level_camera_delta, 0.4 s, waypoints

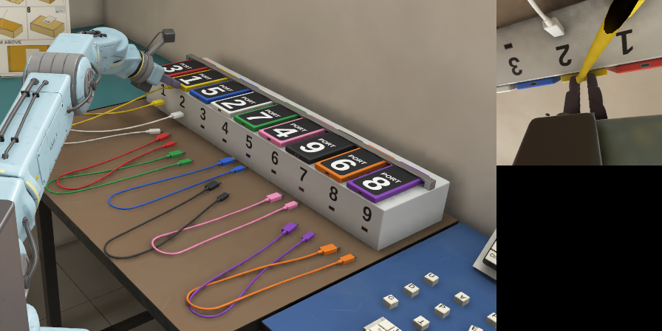R -136 578 1459, 67 53 51, -61 0 79, 11. Base. Camera 679, 3 47 88, 100 -6 0

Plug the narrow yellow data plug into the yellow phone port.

R498498498500500500515 B500500500
